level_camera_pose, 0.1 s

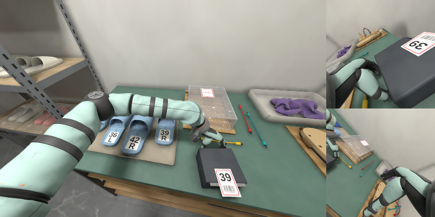R 432 164 58, 0 100 0, 19 0 98, 81, tips 13 -10 103, 18 89 104, 3 90 105. L 177 428 211, 1 96 -29, -100 0 -3, 56, tips 13 -6 105, 18 -74 105, 4 -75 105. Base. Head 11 30. Camera 1300, -3 67 74, 100 4 0
R608541265500600500519500598081t500500500i500500500m500500500 L544607303501596471400500497056t500500500i500500500m500500500 B500500500 E500500

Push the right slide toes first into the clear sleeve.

L544607303501596471400500497064t500504500i500497500m500497500
